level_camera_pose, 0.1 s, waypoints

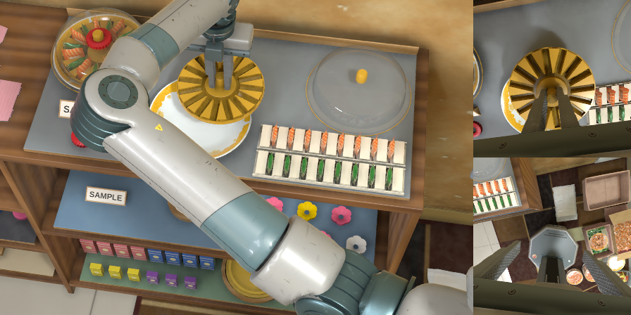R 427 1068 576, 0 100 0, 88 0 -47, 128. L -48 1281 941, 0 100 1, 99 0 -16, 20. Base. Camera 2213, -1 86 51, 100 1 0
R607767394500600500588500453128 L488820485500600501599500484020 B500500500

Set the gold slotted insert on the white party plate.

L479822476500600500598500482015
